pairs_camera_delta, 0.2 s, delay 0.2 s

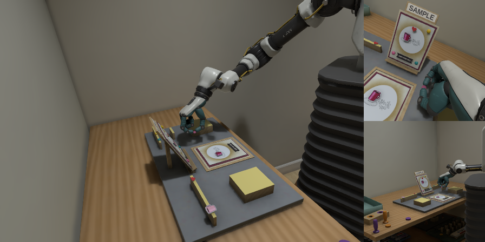R 45 48 806, 15 98 15, -95 19 -26, 1, tips 18 33 107, 19 56 108, 6 44 68, -10 41 61, -22 40 55. Base. Camera 484, -9 -88 -46

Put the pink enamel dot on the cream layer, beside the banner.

position x=+90 y=+20 z=-49 rotation rx=-0.2 ry=+0.0 rz=-0.3 grip=-1 thumb thumb_x=+0 thumb_y=+1 thumb_z=-1 index index_x=+1 index_y=-3 index_z=-1 middle middle_x=+0 middle_y=+0 middle_z=+0 ring ring_x=+0 ring_y=+0 ring_z=+0 little little_x=+0 little_y=+0 little_z=+0 | base forward=+0 left=+0 turn_left=+0.0
